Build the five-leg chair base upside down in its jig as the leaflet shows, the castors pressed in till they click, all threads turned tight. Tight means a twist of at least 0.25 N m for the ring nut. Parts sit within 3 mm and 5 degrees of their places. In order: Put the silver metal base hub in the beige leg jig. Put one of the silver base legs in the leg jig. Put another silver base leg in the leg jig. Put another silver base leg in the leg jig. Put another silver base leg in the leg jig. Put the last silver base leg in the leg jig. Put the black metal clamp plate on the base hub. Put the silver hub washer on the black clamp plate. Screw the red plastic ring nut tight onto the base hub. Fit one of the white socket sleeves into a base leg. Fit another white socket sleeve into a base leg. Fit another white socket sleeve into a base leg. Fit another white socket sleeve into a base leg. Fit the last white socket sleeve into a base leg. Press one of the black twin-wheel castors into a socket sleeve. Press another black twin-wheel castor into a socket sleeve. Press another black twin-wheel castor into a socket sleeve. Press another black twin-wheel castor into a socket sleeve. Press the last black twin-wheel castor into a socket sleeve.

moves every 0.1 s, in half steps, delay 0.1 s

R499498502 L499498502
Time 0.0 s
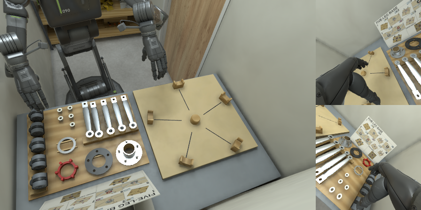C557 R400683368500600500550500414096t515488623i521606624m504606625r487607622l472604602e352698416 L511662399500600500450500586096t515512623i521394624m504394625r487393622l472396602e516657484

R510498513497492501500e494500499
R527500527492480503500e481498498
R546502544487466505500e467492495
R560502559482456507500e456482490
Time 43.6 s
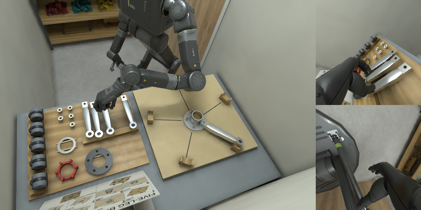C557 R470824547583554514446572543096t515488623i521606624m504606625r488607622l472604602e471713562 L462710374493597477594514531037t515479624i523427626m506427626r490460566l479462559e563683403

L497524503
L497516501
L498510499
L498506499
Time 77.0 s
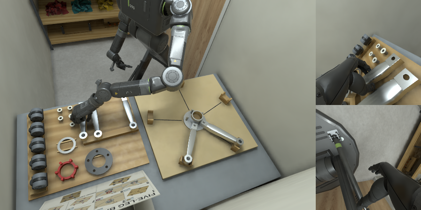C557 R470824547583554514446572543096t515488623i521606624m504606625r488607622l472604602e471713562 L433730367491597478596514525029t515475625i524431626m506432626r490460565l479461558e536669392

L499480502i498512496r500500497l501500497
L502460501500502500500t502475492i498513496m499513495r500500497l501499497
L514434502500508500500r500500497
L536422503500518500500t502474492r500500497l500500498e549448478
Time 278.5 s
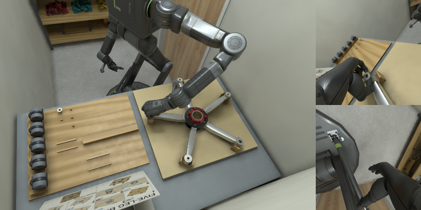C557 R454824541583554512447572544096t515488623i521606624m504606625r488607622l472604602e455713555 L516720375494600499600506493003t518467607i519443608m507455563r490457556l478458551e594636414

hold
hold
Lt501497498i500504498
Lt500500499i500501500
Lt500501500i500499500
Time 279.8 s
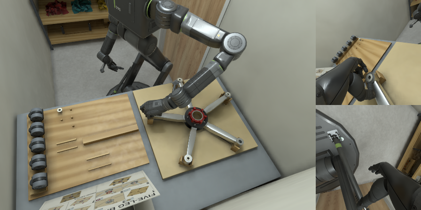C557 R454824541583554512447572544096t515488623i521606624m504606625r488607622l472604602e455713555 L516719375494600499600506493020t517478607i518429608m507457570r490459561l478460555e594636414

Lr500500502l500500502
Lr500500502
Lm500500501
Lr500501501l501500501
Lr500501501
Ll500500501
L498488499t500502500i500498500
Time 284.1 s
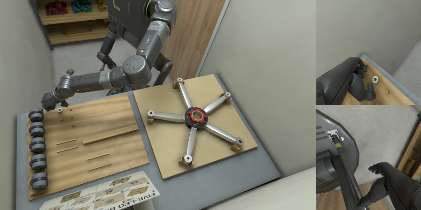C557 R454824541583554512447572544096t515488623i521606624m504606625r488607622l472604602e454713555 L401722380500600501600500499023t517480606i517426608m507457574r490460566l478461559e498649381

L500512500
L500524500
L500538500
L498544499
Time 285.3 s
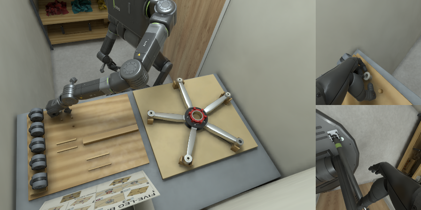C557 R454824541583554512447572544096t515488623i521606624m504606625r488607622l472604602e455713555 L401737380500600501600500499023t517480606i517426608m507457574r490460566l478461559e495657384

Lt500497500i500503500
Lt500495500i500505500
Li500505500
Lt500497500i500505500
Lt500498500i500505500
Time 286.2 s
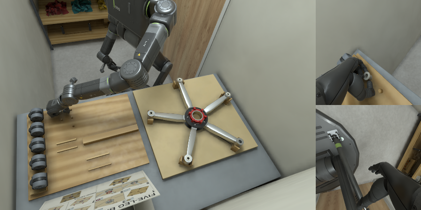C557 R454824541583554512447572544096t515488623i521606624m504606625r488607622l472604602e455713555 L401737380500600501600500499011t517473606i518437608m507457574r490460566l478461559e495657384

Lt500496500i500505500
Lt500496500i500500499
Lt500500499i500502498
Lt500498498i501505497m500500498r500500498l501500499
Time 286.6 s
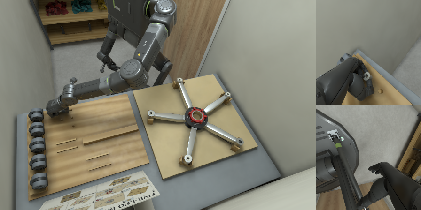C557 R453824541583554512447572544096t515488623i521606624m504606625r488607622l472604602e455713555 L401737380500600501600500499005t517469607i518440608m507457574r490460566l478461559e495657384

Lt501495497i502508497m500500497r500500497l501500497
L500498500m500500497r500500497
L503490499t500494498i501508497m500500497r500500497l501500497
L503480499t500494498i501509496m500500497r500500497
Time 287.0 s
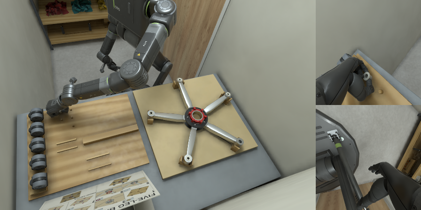C557 R453824541583554512447572544096t515488623i521606624m504606625r488607622l472604602e455713555 L400737380500600501600500499003t518467605i519442607m507457571r490460563l479461557e495657385

L503466499m500500497r500500497l500500498
L504452500m500500497r500500497l500500498
L504424500m500500497l500500498
L512410498500498500500m500500497r500499497l500499498e522440479
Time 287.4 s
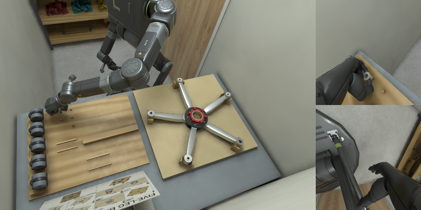C557 R453824541583554512447572544096t515488623i521606624m504606625r488607622l472604602e455713555 L401731380500600500600500499002t518467606i519442608m507457567r490460560l479461554e497653383

L547418492498486499500e551434472
L589442486499472497500m500499498l500499499
L615464482501464498500r499499499l500499499
L624478482502462496500
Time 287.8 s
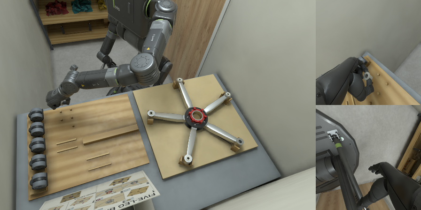C557 R453824541583554512447572544096t515488623i521606624m504606625r488607622l472604602e455713555 L411715378501600499600500510002t518467606i519442608m507456564r491459557l479459552e508641377

L622486481502462496500
L622488481500462496500m500499499r500498499l500499499
L624490480500460496500
L620490480502462496500e605492520
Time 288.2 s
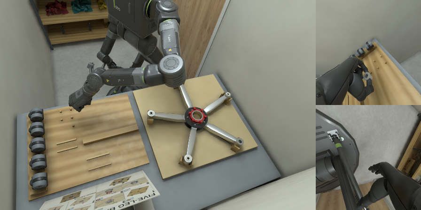C557 R454824540583554512447572544096t515488623i521606624m504606625r488607622l472604602e455713555 L441711374502600500591498540003t518467606i519442608m507455563r490458556l478458551e540638377

L623490479502462496500e610490528
L623488479502460496500e609492536
L624490482502460494500e603498545
L622490481502462494500e599496552
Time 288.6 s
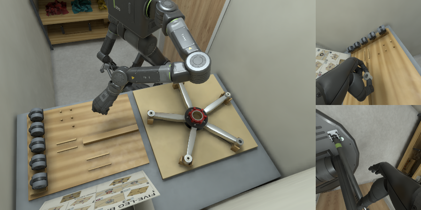C557 R454824540583554512447572544096t515488623i521606624m504606625r488607622l472604602e455713555 L464709370503600501578497562003t518467606i519442608m507455563r490457556l478458551e557637382

L623492479502462496500
L621492478502462496500
L618492479502462496500
L620492480502462496500
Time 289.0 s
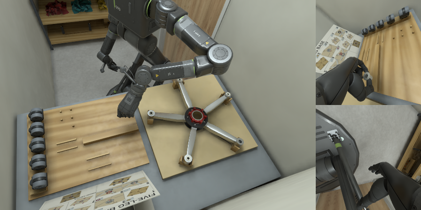C557 R454824541583554512447572544096t515488623i521606624m504606625r488607622l472604602e454712555 L491707367504600504557494582003t518467606i519442608m507455563r490457556l478458551e578636395

L623492479503462497500
L623494479503460497500e564502583
L623496477502460496500e554504580
L621500478502462496500e544504578
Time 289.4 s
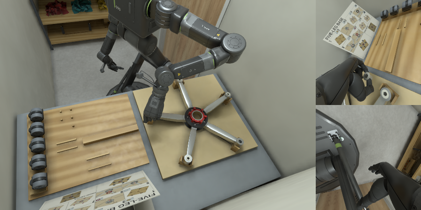C557 R454824540583554512447572544096t515488623i521606624m504606625r488607622l472604602e455713555 L518705363504600507531492595003t518467606i519442608m507455563r490457556l478458551e594636413

L620500480503462497500e536500572
L622502481503462497500e530500567
L623500479503462499500e523498562
L620502480503462499500e517498551
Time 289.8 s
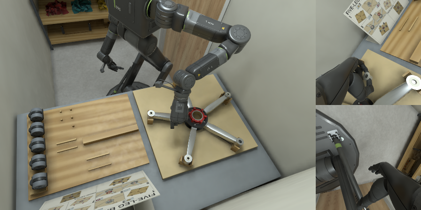C557 R454824541583554512447572544096t515488623i521606624m504606625r488607622l472604602e454713555 L548706358503599510499490599003t518467606i519442608m507455563r490457556l478458551e603636432

L623502479502460496500e514496543
L623500479502460496500e508500532
L623500479503462499500
L620502480503462499500
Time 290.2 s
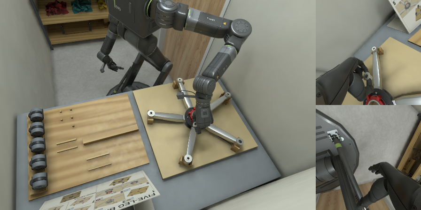C557 R454824541583554512447572544096t515488623i521606624m504606625r488607622l472604602e454713555 L572706355501599512474488596003t518467606i519442608m507455563r490457556l478458551e604636438

L621502478503462499500
L621502478503462499500e501506503
L623502479503462499500
L620504480501460498500
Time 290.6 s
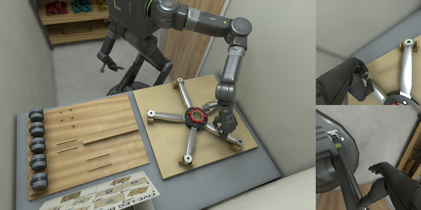C557 R454824541583554512447572544096t515488623i521606624m504606625r488607622l472604602e454713555 L602707350495599514445485583003t518467606i519442608m507455563r490457556l478458551e605636438

L610508483501464498500
L594510484500470500500
L568512488500478500500
L543512492501486498500
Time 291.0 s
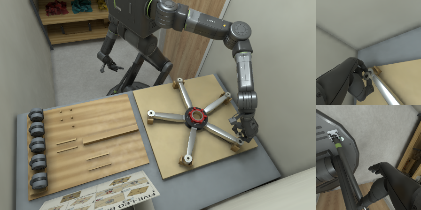C557 R454824541583554512447572544096t515488623i521606624m504606625r488607622l472604602e454713555 L623709347492599514428484568003t518467606i519442608m507455563r490457556l478458551e603637433

L519508497
L503502499501498498500
hold
hold
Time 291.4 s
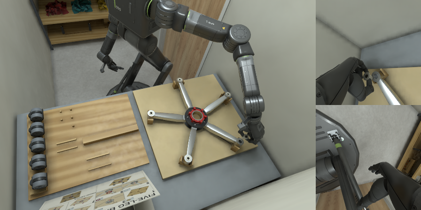C557 R454824540583554512447572544096t515488623i521606624m504606625r488607622l472604602e454713555 L629712346491599514424484563003t518467606i519442608m507455563r490457556l478458551e602638430

hold
hold
L496496500
L493496501
hold
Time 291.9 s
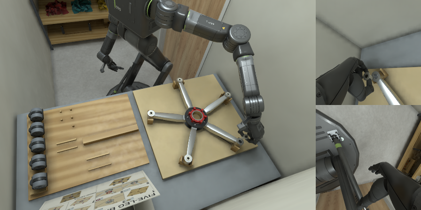C557 R454824541583554512447572544096t515488623i521606624m504606625r488607622l472604602e454713555 L628712346491599514424484563003t518467606i519442608m507455563r490457556l478458551e602637430

hold
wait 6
L495506496498500504500
L493516491496500505500
L492524492e497518492
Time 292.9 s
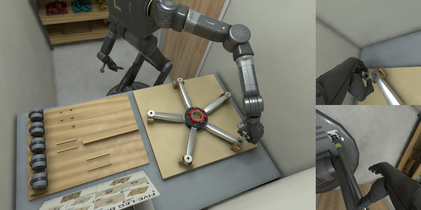C557 R454824541583554512447572544096t515488623i521606624m504606625r488607622l472604602e454713555 L628712346490599514424484563003t518467606i519442608m507455563r490457556l478458551e602638430

L495524496499500502500
L496518498
L498512499
L498506499
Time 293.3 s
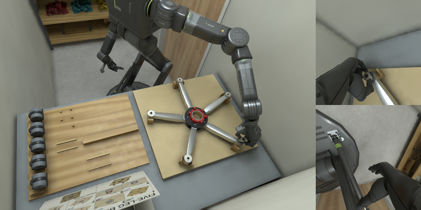C557 R454824540583554512447572544096t515488623i521606624m504606625r488607622l472604602e454713555 L627718345488598513424483563003t518467606i519442608m507455563r490457556l478458551e601640428

L501500498
L502498496
L502498494498500499500
L501498498491500490500
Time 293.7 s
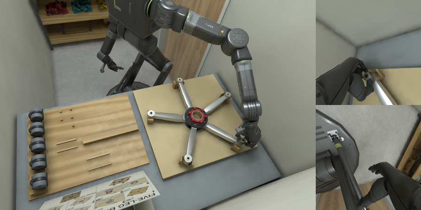C557 R454824541583554512447572544096t515488623i521606624m504606625r488607622l472604602e454713555 L628719344488598513424483563003t518467606i519442608m507455563r490457556l478458551e601641427

L499500502486500481500
L497502503483500479500
L494502504483500479500
L494502504489500486500
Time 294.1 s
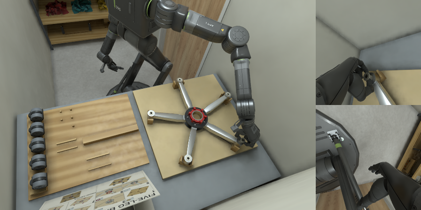C557 R454824541583554512447572544096t515488623i521606624m504606625r488607622l472604602e454713555 L628719344498600504423496564003t518467607i519443608m507455563r490457556l478458551e602639431

hold
hold
hold
hold
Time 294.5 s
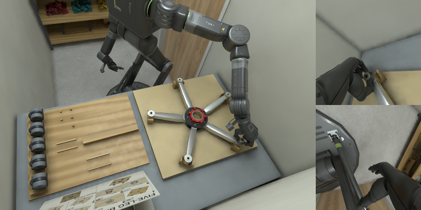C557 R454824540583554512447572544096t515488623i521606624m504606625r488607622l472604602e454713555 L628720344504600499423504564003t518467607i519443608m507455563r490457556l478458551e603639433

hold
Lt501493496i501507496
L497496501
hold
hold
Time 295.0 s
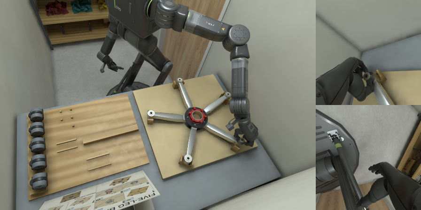C557 R454824541583554512447572544096t515488623i521606624m504606625r488607622l472604602e454713555 L628719344504600500423504564003t518467606i519442608m507455563r490457556l478458551e603639433

hold
Lt500497498i500504498
Lt499500500i500501500
Lt500501500i500499500
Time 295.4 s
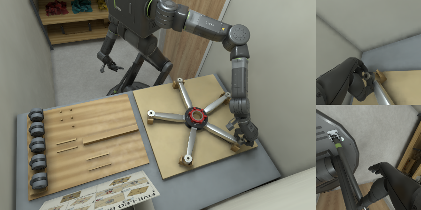C557 R454824541583554512447572544096t515488623i521606624m504606625r488607622l472604602e454713555 L628719345504600500423504564003t518467606i518442608m507455563r490457556l478458551e603639433

Lt500502500i500499500
Lt500503500i500498499
Lt500503500i500497500
Lt499509501i499490499m500501504r500502504l500502503
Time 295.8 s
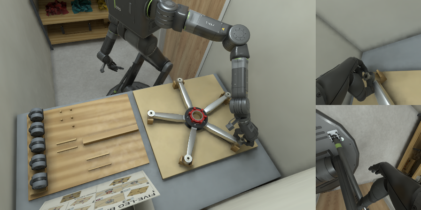C557 R454824541583554512447572544096t515488623i521606624m504606625r488607622l472604602e454713555 L628719345504600500423504564007t518470607i518440608m507455563r490457556l478458551e603639433

Lt499509501i499489500m500502507r500501504l500501503
Lt500505500m500502507r500502507l501502506
Lt500501499i499497500m500500506l500501503
Lm500500504r500500503l500500503
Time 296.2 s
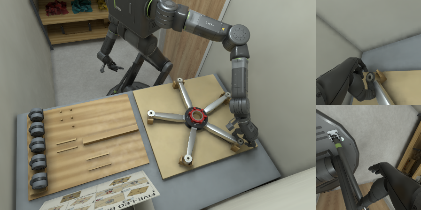C557 R454824541583554512447572544096t515488623i521606624m504606625r488607622l472604602e454713555 L628719345504600500423504564020t517478607i517429608m507457570r490459562l478460556e603639433

Lm500500503r500500502l500500502
Lr500500502
hold
Lr500500501l501500501
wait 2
L496476500l500501501
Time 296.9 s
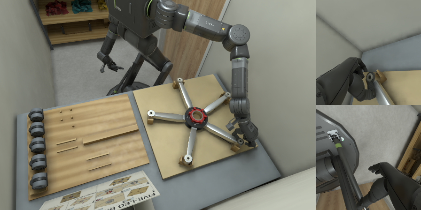C557 R454824541583554512447572544096t515488623i521606624m504606625r488607622l472604602e454713555 L628719345504600500423504564020t517478606i517428608m507457574r490459566l479460559e603639433

L490454502498498499500
L467440512497496501500
L435440520496496505500
L402458525495494507500e509498534
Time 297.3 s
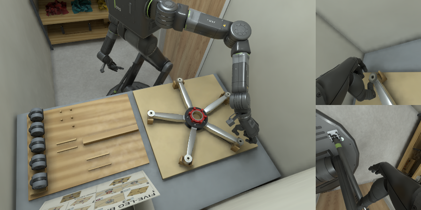C557 R454824541583554512447572544096t515488623i521606624m504606625r488607622l472604602e454713555 L624710346504600498422504563020t517478606i517428608m507457574r490460566l478461560e604637436

L382480525494492508500
L381496513492490508500
L393502501492490508500
L415504489494492508500
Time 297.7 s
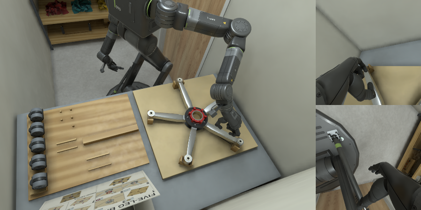C557 R454824541583554512447572544096t515488623i521606624m504606625r488607622l472604602e454713555 L598706349498600491418503557020t517478606i517428608m507457574r490460566l478461560e605637439

L443502486495494507500
L472500490
hold
hold
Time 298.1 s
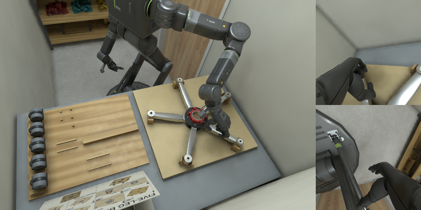C557 R454824540583554512447572544096t515488623i521606624m504606625r488607622l472604602e454713555 L590707347496599489416502554020t517478606i517428608m507457574r490460566l478461560e604638435

hold
hold
L496498498
L496500498
hold
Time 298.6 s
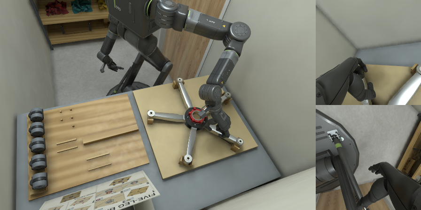C557 R454824541583554512447572544096t515488623i521606624m504606625r488607622l472604602e454713555 L590707347495599489416502555020t517478606i517428608m507457574r490460566l478461560e604638435

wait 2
Lt500500501i500499502m499500501
Lt501505508i500492510m499499512
Lt502517516i501479516m498485535
Lt499528515i505472513m499462546
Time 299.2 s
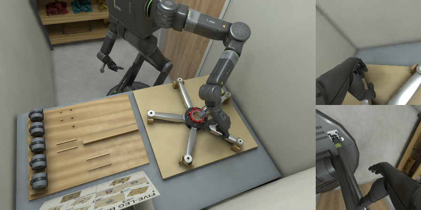C557 R454824541583554512447572544096t515488623i521606624m504606625r488607622l472604602e454713555 L590707347495599489416502555027t518481612i516422616m506457583r490460566l478461560e604638435

Lt499526508i506480506m501443535
Lt497517500i506493500m502460514
Li503496499m502474502
Lm500489499
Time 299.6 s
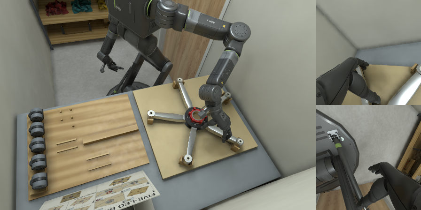C557 R454824541583554512447572544096t515488623i521606624m504606625r488607622l472604602e454713555 L590707347495599489416502555094t516510623i523400626m506403626r490460566l478461560e604638435

hold
hold
B500500498
B502499489
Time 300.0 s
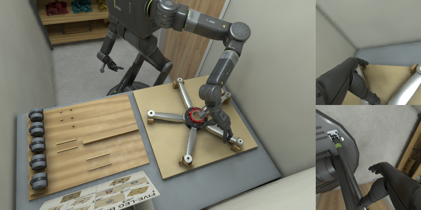C557 R454824541583554512447572544096t515488623i521606624m504606625r488607622l472604602e454713555 L590707347495599489416502555096t515512623i524394624m506394625r490460566l478461560e604638435

B505498473
B507497456
B509496443
B510496435
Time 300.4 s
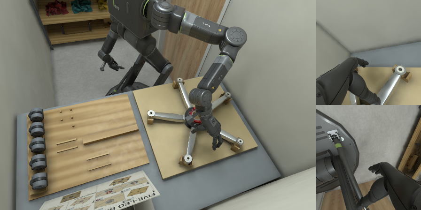C557 R456824542584554504451572549096t515488623i521606624m504606625r488607622l472604602e457713556 L573707337494599490422502562096t515512623i524394624m506394625r490460566l478461560e597638425

B511496432
B511496433
B510496439
B508496449
